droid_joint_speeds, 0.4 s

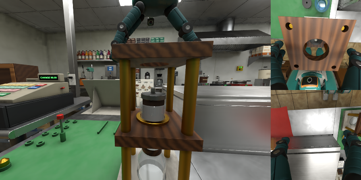R joints 104 89 -62 107 116 -109 -43, 377 -321 360, 0 0 -100, 0 100 0, 126, tips 0 -75 146, 12 74 147, -12 74 147. L joints 121 38 -77 89 -62 94 -13, 401 -15 322, -3 0 -100, -1 -100 0, 126, tips 0 85 140, 12 -83 141, -12 -83 141. Torso joints 480. Base. Head 5 7. Camera 200 8 276, 99 8 -13, 8 -100 0

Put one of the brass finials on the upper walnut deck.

[0.00, 0.00, 0.00, 0.00, 0.00, 0.00, 0.00, 0.00, 0.000, 0.000, 0.000, 0.000, 0.000, 0.000, 0.000, 0.000, 0.000, 0.03, 0.00, 0.02, -0.04, 0.03, 0.05, -0.02, 0.00, 0.000, -0.010, 0.006, 0.000, 0.005, 0.004, 0.000, 0.010, 0.005, 0.000, 0.000, 0.000, 0.000, 0.00, 0.00]
